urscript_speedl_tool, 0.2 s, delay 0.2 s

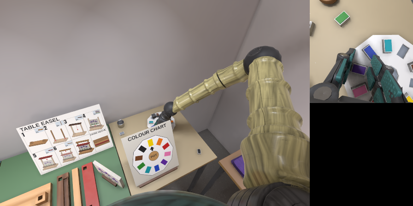R 16 846 628, -34 93 9, 28 0 96, 38. Base. Camera 885, 0 69 72, 100 0 0

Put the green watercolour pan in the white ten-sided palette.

speedl(in_tool([0.074, -0.036, -0.043, -0.15, 0.00, 0.40]), a=5)
rq_move(169)
set_base([0.000, 0.000, 0.00])
